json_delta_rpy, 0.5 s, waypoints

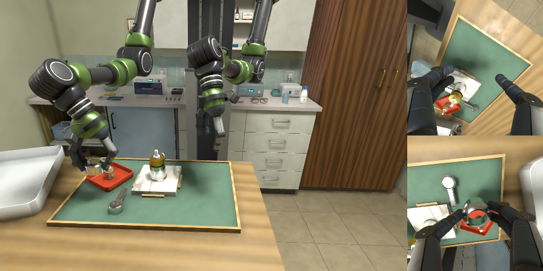R 600 -303 1003, 0 -6 -100, 0 -100 6, 40, tips 0 -28 144, 12 29 146, -12 30 147. L 518 7 1054, -9 -4 -99, 90 43 -10, 75, tips 0 46 146, 12 -45 147, -12 -46 147. Base. Camera 1117 4 1343, -90 -2 -43, -3 100 2

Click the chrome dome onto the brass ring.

{"right": {"position": {"x": -73.7, "y": 136.5, "z": 36.8}, "rotation": {"roll": 0.1, "pitch": 0.3, "yaw": 0.0}, "grip": 0.20, "thumb": {"thumb_x": 0.0, "thumb_y": 31.5, "thumb_z": -13.7}, "index": {"index_x": 0.0, "index_y": -26.4, "index_z": -8.5}, "middle": {"middle_x": 0.0, "middle_y": -27.9, "middle_z": -9.0}}, "left": {"position": {"x": 0.1, "y": 0.2, "z": -0.5}, "rotation": {"roll": 0.1, "pitch": 0.0, "yaw": -0.1}, "thumb": {"thumb_x": 0.0, "thumb_y": 0.7, "thumb_z": 0.0}, "index": {"index_x": 0.0, "index_y": -0.4, "index_z": 0.0}, "middle": {"middle_x": 0.0, "middle_y": 0.4, "middle_z": 0.0}}, "base": {"forward": 0.1, "left": 0.0, "turn_left": 0.0}}
